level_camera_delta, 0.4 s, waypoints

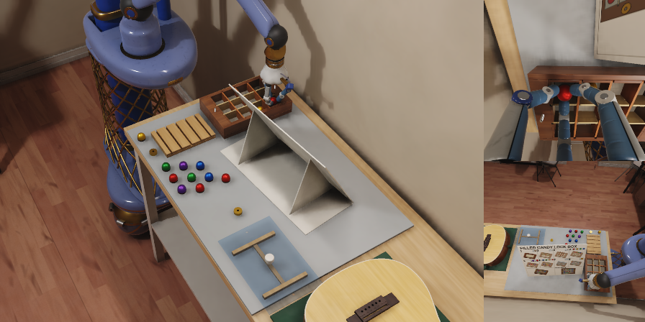R 105 1367 1553, 0 100 0, -100 0 -2, 21, tips 0 -18 147, 16 9 147, -16 9 147. Base. Camera 1441, 0 73 68, 100 0 0

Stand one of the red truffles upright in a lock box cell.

R500500500500500500503t500498500i502501500m499501500 B500500500
